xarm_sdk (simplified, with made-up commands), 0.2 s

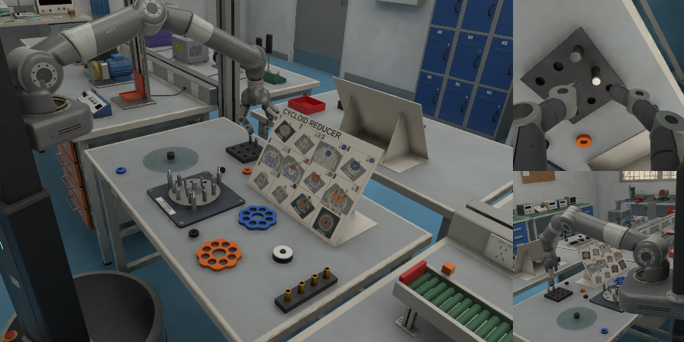R 717 -310 99, 3 -4 -100, 49 -87 5, 24, tips 0 -25 176, 30 124 157, 0 23 178, -30 125 157. Base. Camera -510 -1119 722, 73 48 -48, 56 -83 2
arm.set_servo_cartesian([716.8, -309.8, 99.2, 177.1, -0.3, 29.5])
arm.set_gripper_position(135)
arm.move_thumb(0.0, -24.6, 175.8)
arm.move_index(30.3, 124.3, 156.9)
arm.move_middle(0.0, 22.8, 178.3)
arm.move_ring(-30.3, 124.9, 156.6)
base.move(0.0, 0.0, 0.0)

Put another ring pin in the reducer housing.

arm.set_servo_cartesian([716.9, -309.8, 97.1, 177.0, -0.3, 29.5])
arm.set_gripper_position(133)
arm.move_thumb(0.0, -24.8, 175.8)
arm.move_index(30.3, 123.7, 157.6)
arm.move_middle(0.0, 22.9, 178.2)
arm.move_ring(-30.3, 125.5, 155.9)
